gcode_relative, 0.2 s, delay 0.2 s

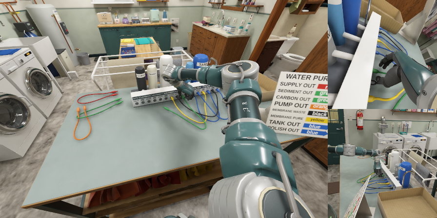R 540 -522 904, 13 -8 -99, -59 -81 -1, 31, tips 15 23 124, 24 70 125, 6 70 125, -10 41 66, -22 40 59. Base. Head -36 43. Camera 122 -54 1380, 59 -43 -68, -59 -81 0

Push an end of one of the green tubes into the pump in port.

G91 G1 X-30.8 Y9.8 Z10.2 A1.4 B1.0 C6.7 S30.5
